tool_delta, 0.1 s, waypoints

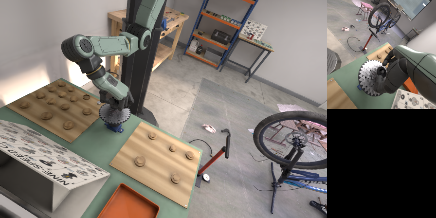R -81 491 474, 0 100 0, 100 0 -8, 24, tips 22 26 129, 22 86 131, 8 53 89, -13 48 80. Base. Camera 637, 18 68 71, 97 -26 0

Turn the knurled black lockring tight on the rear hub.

R499499500500501502499t500500500i501501500m500499500r500500500 B500500501
